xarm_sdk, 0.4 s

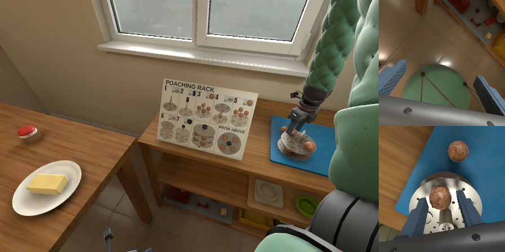R 456 -689 902, 0 0 -100, 2 -100 0, 47. L 333 94 692, 27 -25 -93, -26 -95 18, 110. Base. Camera 133 -38 1438, 68 -29 -68, -39 -92 0
right.set_servo_cartesian([456.5, -689.0, 902.2, -179.9, 0.0, 1.0])
right.set_gripper_position(362)
left.set_servo_cartesian([332.7, 94.1, 691.8, 169.0, -19.0, -11.6])
left.set_gripper_position(850)
base.move(0.0, 0.0, 0.0)

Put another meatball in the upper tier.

right.set_servo_cartesian([426.9, -756.0, 940.2, -179.9, 0.1, -10.9])
right.set_gripper_position(441)
left.set_servo_cartesian([332.3, 95.0, 691.9, 169.0, -19.1, -11.6])
